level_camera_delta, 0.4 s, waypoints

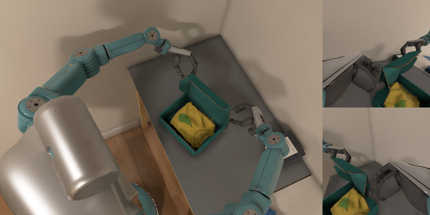R 290 1039 466, -66 68 33, 42 -3 91, 33, tips 15 23 124, 21 71 125, 4 71 125. L 111 1038 655, 28 67 -68, -93 2 -36, 29, tips 15 -25 124, 21 -69 125, 4 -68 126. Base. Camera 1254, 0 90 43, 100 0 0

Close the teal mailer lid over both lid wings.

R487500503500500500499t500501500i500499500m500500501 L504500490500500500499t500500500i500500500m500499499 B500500500
